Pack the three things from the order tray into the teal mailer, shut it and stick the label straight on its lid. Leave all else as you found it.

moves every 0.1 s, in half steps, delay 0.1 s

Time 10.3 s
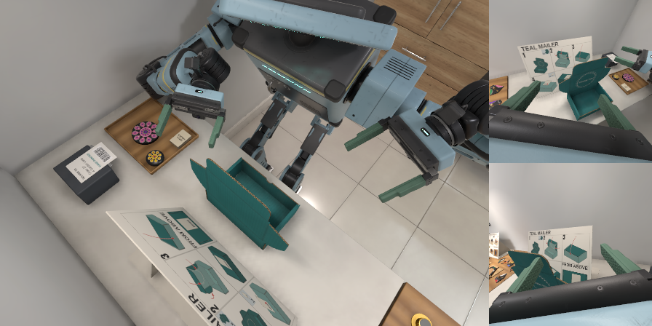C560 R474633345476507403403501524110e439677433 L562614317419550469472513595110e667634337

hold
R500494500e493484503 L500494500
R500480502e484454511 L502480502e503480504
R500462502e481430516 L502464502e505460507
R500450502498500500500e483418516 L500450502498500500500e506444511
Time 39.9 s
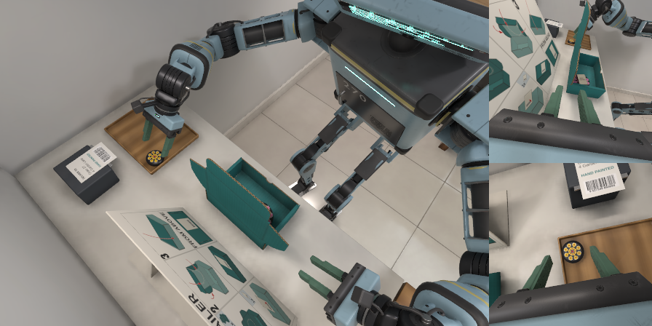C560 R443688375466586463426500567072e494659462 L542657283438550560570500572030e643657279

R484540491
R489532494
R493522497
R491510504
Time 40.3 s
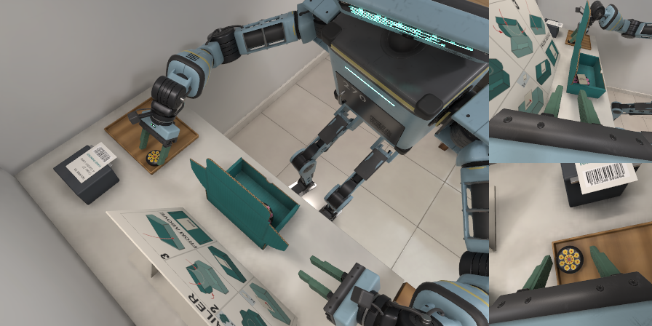C560 R440696373466586463426500567072e495661459 L542657283438550560570500572030e643657279

R488502510
R484500513
R484502513
R490510510
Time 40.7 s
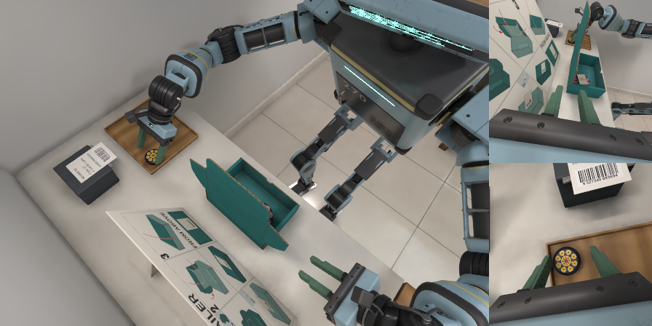C560 R437696375466586463426500567072e495661460 L542657283438550560570500572030e643657279

R497518507
R499516504
hold
R500500500
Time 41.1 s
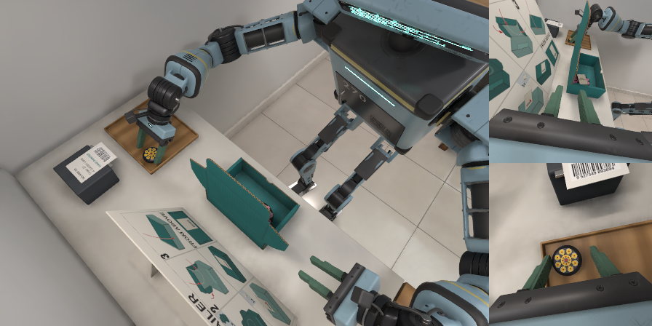C560 R436699377466586463426500567072e495662461 L542657283438550560570500572030e643657279

R500500500500500500472
hold
hold
hold
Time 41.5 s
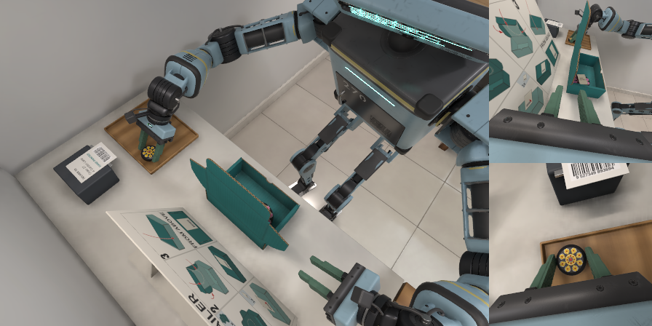C560 R436699377466586463426500567055e495662461 L542657283438550560570500572030e643657279

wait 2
R505478503
R511454506
R529432503
R549426493500498500500
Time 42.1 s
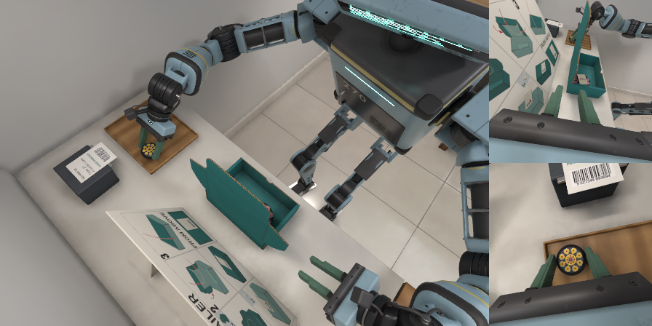C560 R437694377466586463426500567054e495661462 L542657283438550561570500572030e643657279

R571440478500496500500
R585460465500494500500
R592474458498492500500
R593478456498492500500
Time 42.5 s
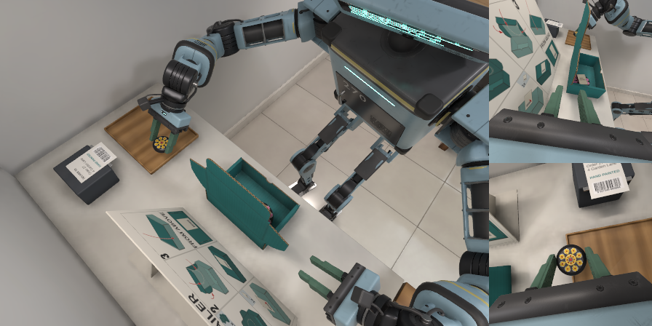C560 R452681373466586462424500566054e494658462 L542657283438550561570500572030e643657279

R595480455498494500500
R595482453500494500500
R593486454500492500500
R595488453500492500500
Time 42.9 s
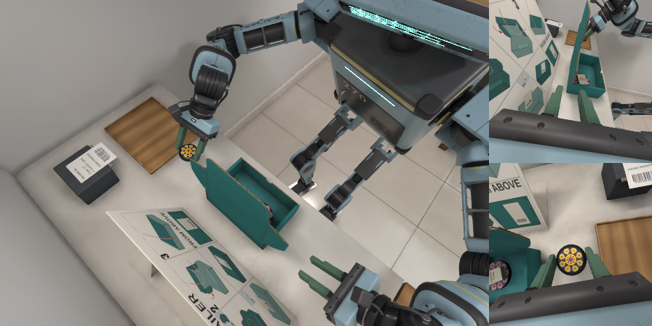C560 R472677363468585459421500562054e494659456 L542657283438550561570500572030e643657279

R595492455502492498500
R593496456504492497500
R595500455504490497500
R589502456504490497500
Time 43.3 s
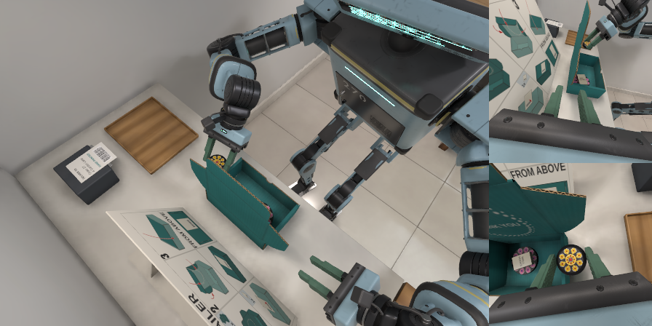C560 R492675353471586458418500557054e496660444 L542657283438550560570500572030e643657279

R572504464504492497500
R548502476502494498500
R526502487
R511500496
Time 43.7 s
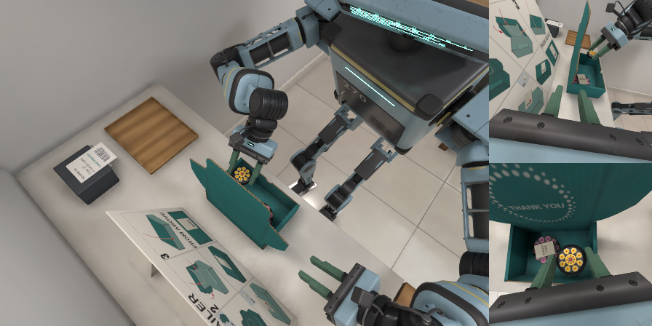C560 R508676345475587459415500552054e499661433 L542657283438550561570500572030e643657279

R504500499
hold
hold
hold
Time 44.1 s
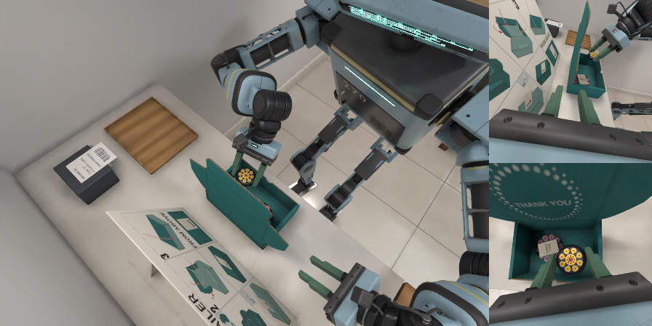C560 R510676345475587458414500552054e499661432 L542657283438550560570500572030e643657279

R500524502504500499500 L480508494500492500500
R503550504507500497500 L458514492500484500500
R503576506509500494500 L435524500500478500500
R505586507511500494500 L425528512500478500500
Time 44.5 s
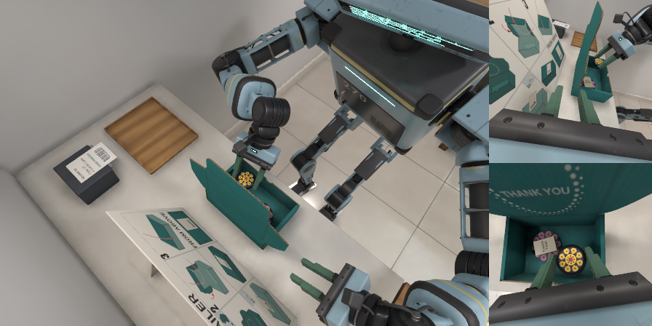C560 R510683345477589462414500552054e500663432 L536659282433550555564500577030e641657279

R503576506509500494500 L439524524500486500500
R502556502 L461516530
R500544500 L481508520
R500536500500500500500
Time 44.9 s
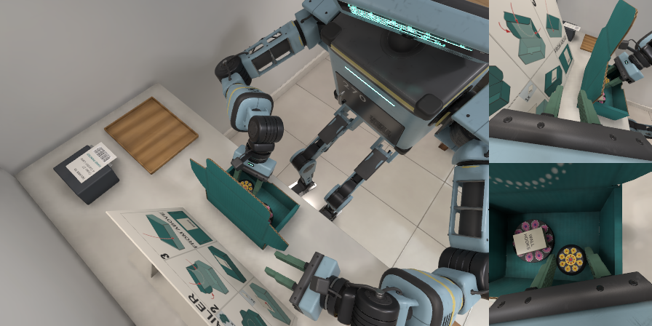C560 R511699346480592466414500552054e502670434 L524664287429550550557500582030e634660281

R498524500
hold
hold
hold
hold
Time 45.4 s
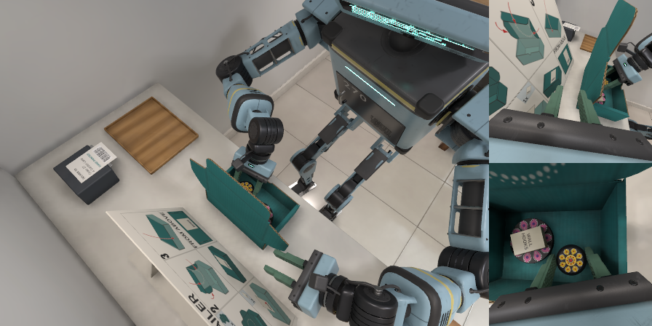C560 R511700346479591465414500552054e503671435 L524664287429550550557500582030e634660281

hold
hold
L495502497
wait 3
L505502507500508500538
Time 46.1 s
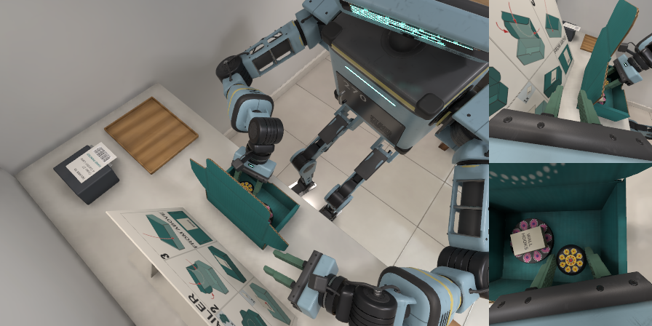C560 R511700346479591465414500552054e503671435 L524664287429550550557500582030e633660281

L511502516500516500500
L515502524500520500500
L514502532500522500500
L504500542500516498500
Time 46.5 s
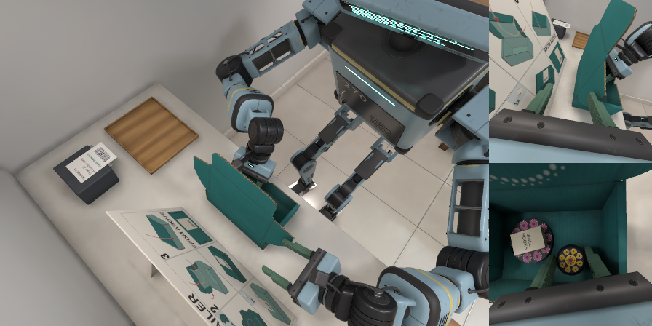C560 R511700346479591465414500552054e503671435 L527664291435550557566500575067e633661281

L491500549
L479500549
L470500546
L462500544
